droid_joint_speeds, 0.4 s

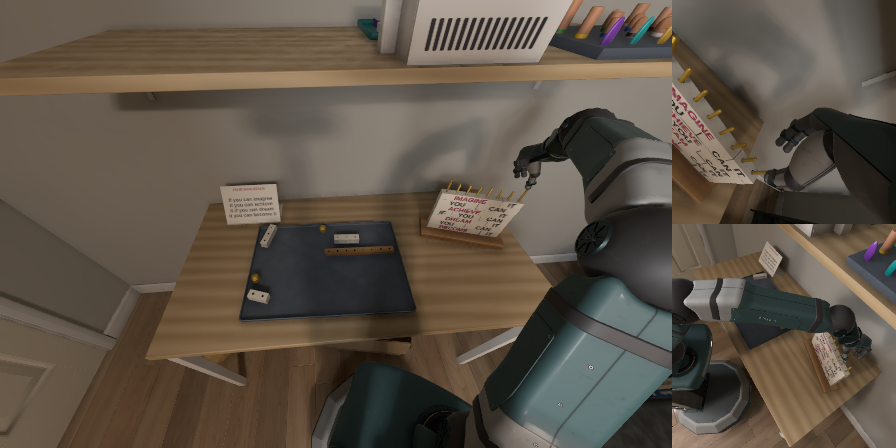R joints 5 27 72 39 -28, 729 -63 1032, 10 -30 -95, 96 29 1, 38, tips 15 20 125, 24 73 126, 6 74 126. Torso joints 487. Base. Head 26 49. Camera 11 206 1437, 60 28 -75, 43 -90 0

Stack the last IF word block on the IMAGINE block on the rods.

[-0.28, -0.10, 0.12, -0.05, 0.33, 0.60, 0.000, 0.000, 0.000, 0.000, 0.000, 0.000, 0.000, 0.000, 0.000, 0.000, 0.000, 0.000, 0.000, 0.00, 0.00]
